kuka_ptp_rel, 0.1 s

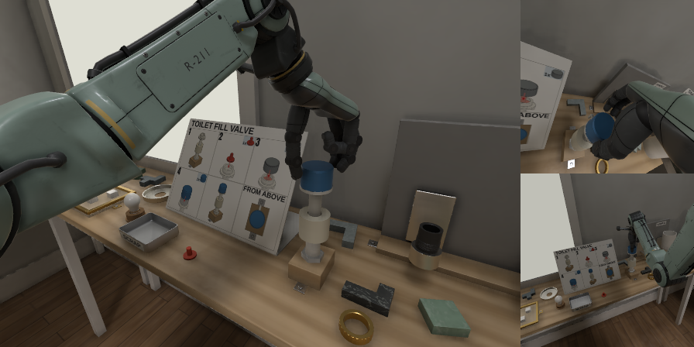R joints -5 18 100 -15 -84 22, 679 13 246, 0 0 -100, 94 -35 0, 69, tips 20 12 149, 30 101 150, 8 100 150, -13 48 80. Torso joints 772. Base. Camera 298 -230 416, 64 67 -38, 71 -70 -4

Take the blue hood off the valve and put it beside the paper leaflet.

PTP_REL {A1 0.04, A2 -0.23, A3 -0.23, A4 0.01, A5 0.46, A6 0.09}
GRIP(55.6)
SET_thumb({thumb_x 0.0, thumb_y 4.1, thumb_z 0.0})
SET_index({index_x 0.0, index_y -3.0, index_z 0.0})
SET_middle({middle_x 0.0, middle_y -3.2, middle_z 0.0})
